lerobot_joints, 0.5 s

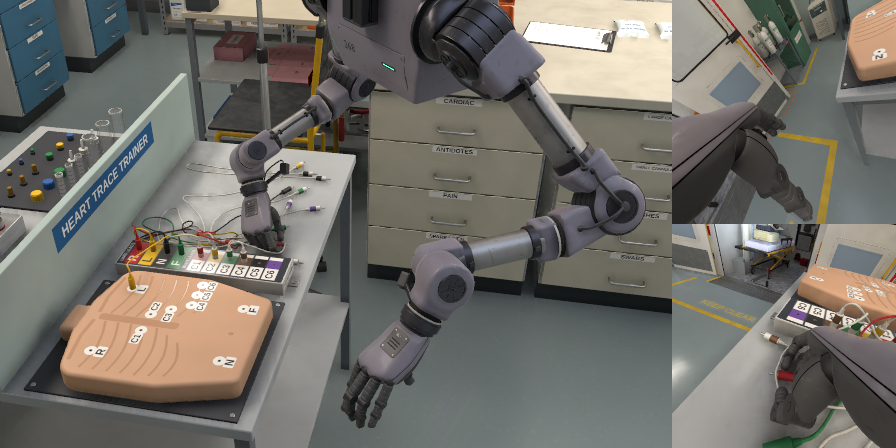R joints -33 18 109 56 -68 -46, 166 -232 -1, -35 21 -91, 67 73 -9, 14, tips 15 26 108, 23 66 110, 5 44 74, -11 40 66, -27 38 59. L joints -34 37 124 15 -50 26, 329 383 140, 0 0 -100, -100 0 0, 96, tips 15 12 123, 26 -105 124, 5 -106 125, -16 -106 122, -40 -102 103. Torso joints 616. Base. Camera 852 1061 1044, -45 -69 -56, -83 55 -1
{"right_j1.pos": -32.7, "right_j2.pos": 18.4, "right_j3.pos": 108.6, "right_j4.pos": 55.7, "right_j5.pos": -67.5, "right_j6.pos": -45.9, "right_grip.pos": 14, "right_thumb_x.pos": 15.5, "right_thumb_y.pos": 26.3, "right_thumb_z.pos": 108.0, "right_index_x.pos": 22.7, "right_index_y.pos": 66.5, "right_index_z.pos": 109.8, "right_middle_x.pos": 5.0, "right_middle_y.pos": 43.7, "right_middle_z.pos": 74.0, "right_ring_x.pos": -11.3, "right_ring_y.pos": 40.2, "right_ring_z.pos": 66.2, "right_little_x.pos": -27.1, "right_little_y.pos": 38.0, "right_little_z.pos": 59.0, "left_j1.pos": -34.4, "left_j2.pos": 37.3, "left_j3.pos": 124.1, "left_j4.pos": 14.6, "left_j5.pos": -50.0, "left_j6.pos": 26.3, "left_grip.pos": 100, "left_thumb_x.pos": 15.0, "left_thumb_y.pos": 12.0, "left_thumb_z.pos": 123.1, "left_index_x.pos": 25.9, "left_index_y.pos": -105.4, "left_index_z.pos": 124.4, "left_middle_x.pos": 5.0, "left_middle_y.pos": -106.2, "left_middle_z.pos": 125.3, "left_ring_x.pos": -16.1, "left_ring_y.pos": -106.3, "left_ring_z.pos": 121.7, "left_little_x.pos": -39.7, "left_little_y.pos": -102.0, "left_little_z.pos": 103.2, "t1.pos": 616.0, "forward.pos": 0.0, "left.pos": 0.0, "turn_left.pos": 0.0}

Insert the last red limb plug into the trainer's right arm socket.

{"right_j1.pos": -29.8, "right_j2.pos": 20.1, "right_j3.pos": 105.8, "right_j4.pos": 59.5, "right_j5.pos": -69.0, "right_j6.pos": -41.9, "right_grip.pos": 14, "right_thumb_x.pos": 15.7, "right_thumb_y.pos": 28.2, "right_thumb_z.pos": 107.6, "right_index_x.pos": 22.8, "right_index_y.pos": 64.3, "right_index_z.pos": 108.6, "right_middle_x.pos": 5.0, "right_middle_y.pos": 43.7, "right_middle_z.pos": 73.1, "right_ring_x.pos": -11.4, "right_ring_y.pos": 39.6, "right_ring_z.pos": 65.6, "right_little_x.pos": -27.2, "right_little_y.pos": 38.0, "right_little_z.pos": 59.1, "left_j1.pos": -34.5, "left_j2.pos": 37.4, "left_j3.pos": 124.1, "left_j4.pos": 14.6, "left_j5.pos": -50.0, "left_j6.pos": 26.4, "left_grip.pos": 100, "left_thumb_x.pos": 15.0, "left_thumb_y.pos": 11.9, "left_thumb_z.pos": 123.1, "left_index_x.pos": 25.9, "left_index_y.pos": -105.4, "left_index_z.pos": 124.4, "left_middle_x.pos": 5.0, "left_middle_y.pos": -106.2, "left_middle_z.pos": 125.3, "left_ring_x.pos": -16.1, "left_ring_y.pos": -106.3, "left_ring_z.pos": 121.7, "left_little_x.pos": -39.7, "left_little_y.pos": -102.0, "left_little_z.pos": 103.2, "t1.pos": 616.0, "forward.pos": 0.0, "left.pos": 0.0, "turn_left.pos": 0.0}
